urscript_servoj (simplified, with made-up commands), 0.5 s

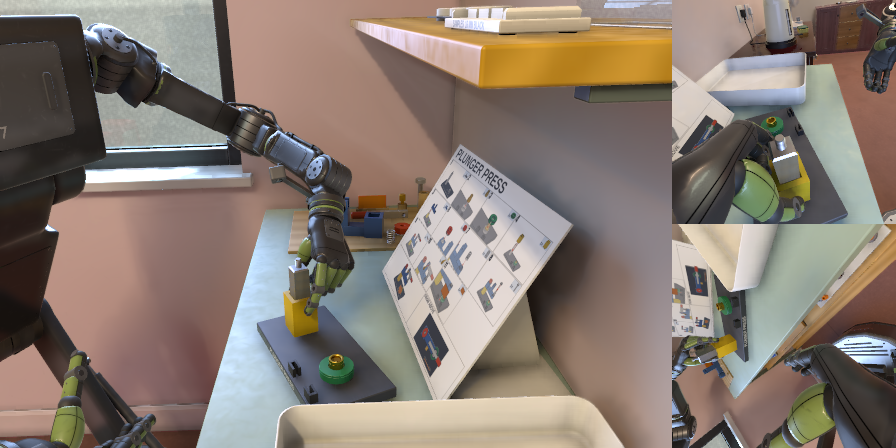R joints 15 32 -10 76 -80 93 -121, 402 -178 102, -37 91 17, 34 30 -89, 96, tips 15 -12 123, 21 106 124, 4 106 125, -13 107 122, -28 104 102. L joints 40 47 -54 89 94 -50 -11, 472 144 75, -27 -40 -88, -78 62 -4, 35, tips 14 -12 125, 15 -81 126, 6 -44 66, -10 -42 57, -22 -41 52. Torso joints 460. Base. Camera 859 -511 504, -41 83 -37, 90 43 -3
right: servoj([0.2704, 0.5629, -0.1818, 1.3246, -1.3976, 1.6292, -2.1191])
right: rq_move(0)
right: set_thumb([0.015, -0.012, 0.123])
right: set_index([0.021, 0.106, 0.124])
right: set_middle([0.004, 0.106, 0.125])
right: set_ring([-0.013, 0.107, 0.122])
right: set_little([-0.028, 0.104, 0.102])
left: servoj([0.6974, 0.8177, -0.9413, 1.5504, 1.6395, -0.8714, -0.1962])
left: rq_move(162)
left: set_thumb([0.014, -0.012, 0.125])
left: set_index([0.015, -0.081, 0.126])
left: set_middle([0.006, -0.044, 0.066])
left: set_ring([-0.010, -0.042, 0.057])
left: set_little([-0.022, -0.041, 0.052])
set_torso([0.460])
set_base([0.000, 0.000, 0.0000])

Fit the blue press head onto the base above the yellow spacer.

left: servoj([0.7239, 0.8440, -0.9264, 1.5643, 1.6492, -0.9037, -0.1766])
left: rq_move(161)
left: set_index([0.015, -0.082, 0.126])
left: set_middle([0.006, -0.043, 0.074])
left: set_ring([-0.010, -0.041, 0.064])
left: set_little([-0.021, -0.039, 0.058])
set_base([0.000, 0.000, 0.0002])
